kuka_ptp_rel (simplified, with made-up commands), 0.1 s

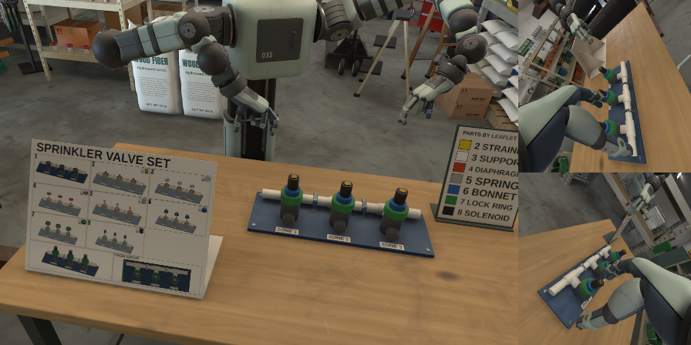R joints 86 64 114 125 70 -14 -92, 405 -168 252, 0 0 -100, 36 93 0, 75, tips 13 -5 104, 20 83 105, 5 83 105, -8 33 55. L joints 142 45 21 95 18 -54 -109, 483 257 269, 1 -1 -100, -6 100 -1, 75, tips 12 4 105, 20 -83 106, 5 -83 105, -9 -34 55. Torso joints 802. Base. Camera 1172 -449 707, -76 30 -58, 33 94 4

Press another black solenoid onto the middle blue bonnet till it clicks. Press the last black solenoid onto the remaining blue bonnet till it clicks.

R: PTP_REL {A1 0.36, A2 2.15, A3 0.32, A4 1.09, A5 0.05, A6 -1.41, A7 -0.38}
R: GRIP(75.0)
L: PTP_REL {A1 0.01, A2 0.03, A3 -0.08, A4 -0.07, A5 -0.01, A6 -0.08, A7 -0.08}
